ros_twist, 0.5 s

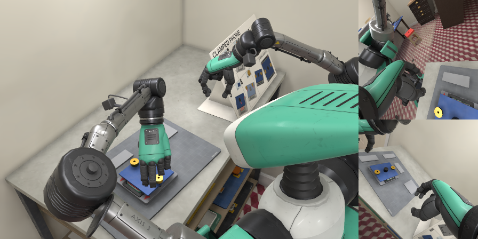R 468 -160 251, 1 0 -100, 84 54 1, 34, tips 15 22 124, 24 71 125, 6 72 125, -10 41 66, -21 39 60. L 405 141 166, 0 0 -100, 82 -57 0, 32, tips 16 -23 124, 24 -70 126, 7 -70 126, -10 -40 66, -22 -39 59. Base. Camera -58 425 795, 59 -49 -64, -65 -76 -1

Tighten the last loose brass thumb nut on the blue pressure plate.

finished: true
